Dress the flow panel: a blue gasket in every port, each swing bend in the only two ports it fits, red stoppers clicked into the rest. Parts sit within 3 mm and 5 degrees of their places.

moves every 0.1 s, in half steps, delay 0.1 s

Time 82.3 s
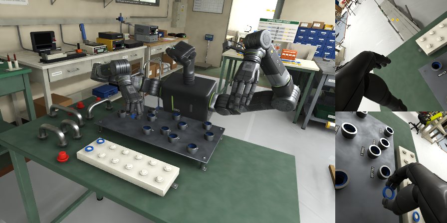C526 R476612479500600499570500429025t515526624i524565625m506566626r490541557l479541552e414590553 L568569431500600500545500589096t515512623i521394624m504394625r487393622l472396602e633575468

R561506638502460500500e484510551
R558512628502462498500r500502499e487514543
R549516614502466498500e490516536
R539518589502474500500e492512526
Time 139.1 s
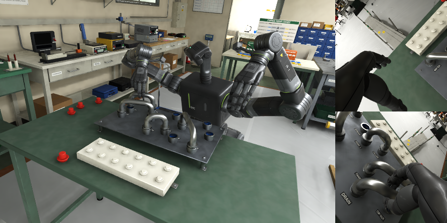C526 R477602511500600500494500400018t515528624i524561625m507561626r490543556l478542551e449579605 L569569430500600500566500575096t515512623i521394624m504394625r487393622l472396602e638578455

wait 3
R500496502
hold
hold
R500498502498500502500
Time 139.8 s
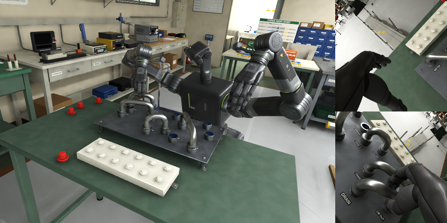C526 R477602511500600500494500400018t515527624i524560625m507561625r490543556l478542551e449579605 L569569430500600500566500575096t515512623i521394624m504394625r487393622l472396602e638578455

R502500502
R502506502498502502500
R500510502t502516495
R500514502
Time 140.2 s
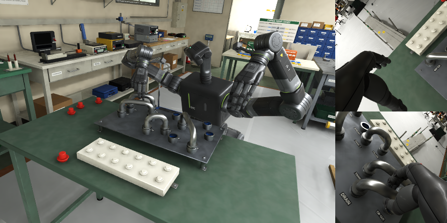C526 R477604511498600499493499400018t515527624i524560625m507561625r490543556l478542551e449579605 L569569430500600500566500575096t515512623i521394624m504394625r487393622l472396602e638578455

R500514502
hold
hold
hold
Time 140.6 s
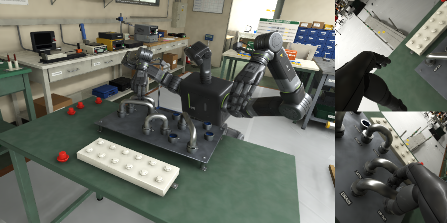C526 R477606511498600499493499400018t515527624i524560625m507561625r490543556l478542551e449580605 L569569430500600500566500575096t515512623i521394624m504394625r487393622l472396602e638578455

R500498502500498500500t501508498i499496498m499496498
R500498502500496500500t500501500i500499500m500499500
R500498502500496500500t500499500i500501500m500501500
Rt500499500i500502500m500502500
Rt500498500i500502500m500503500
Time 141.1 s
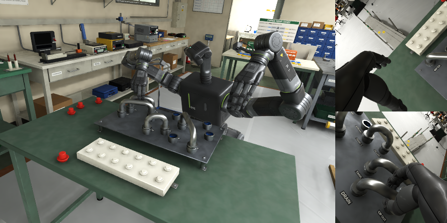C526 R477606511498600499495499400021t515525624i524562625m507562626r490543556l478542551e449581605 L570569430500600500566500575096t515512623i521394624m504394625r487393622l472396602e638578455

Rt500498500i500503500m500503500
Rt500493500i500509500m500510500r500500503l500499503
Rt500494500r500499504
Rt500497500i500507500r500498507l501498506
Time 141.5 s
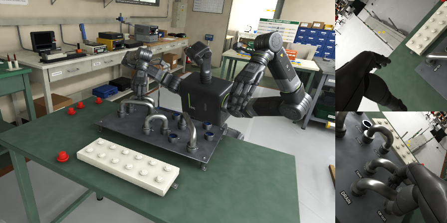C526 R477606511499600499495499400032t515521624i524568625m507568626r490542557l478541552e449581605 L569569430500600500566500575096t515512623i521394624m504394625r487393622l472396602e638578455

Rt500501500l501499504
R501486504t500498500i500506500m500505499r500501504l500500503
R501466504t500492500i500510500m500510499r500500502l500500502
R479450509498502500500t500486500i500515500m500515500r500500502
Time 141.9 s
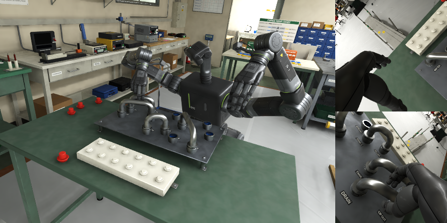C526 R477605511499600499495499400041t515519624i524575625m507575625r490541563l478540557e449580605 L569569430500600500566500575096t515512623i521394624m504394625r487393622l472396602e638578455

R444446519500506500500t500485500i500515500m500515500
R406464532500512500500i500510500l501500501e499512533
R381490538500516500500r500499501l501500501e497524543
R367514542500518500500e495532545
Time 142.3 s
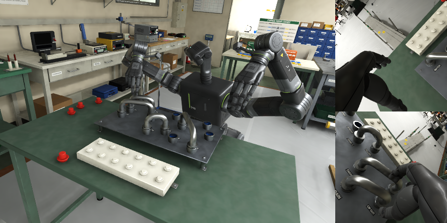C526 R464596515499600499489499401072t515504624i524591625m507591625r490541565l478539559e449582610 L570569430500600500566500575096t515512623i521394624m504394625r487393622l472396602e638578455

R369528542500516500500
R373536541500516500500
R373540541500516500500
R375544539500516500500
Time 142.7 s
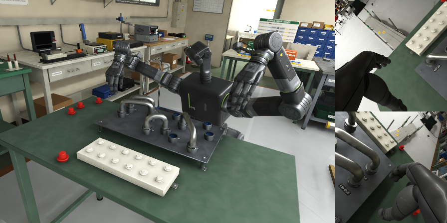C526 R438603523499600499478499402074t515502624i524591625m507591625r490540566l479539559e448590618 L569569430500600500566500575096t515512623i521394624m504394625r487393622l472396602e638578455

R377548539500516500500e499524518
R379554538500518500500
R381556538500518500500
R385558537502518502500
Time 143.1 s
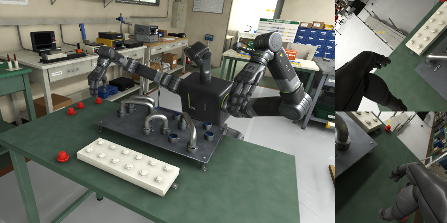C526 R413613531500600499467499406074t515502624i524591625m507591625r490540566l479539559e447595620 L569569430500600500566500575096t515512623i521394624m504394625r487393622l472396602e638578455

R386558537502516502500
R406550530500514502500
R431540522500510500500
R462524512
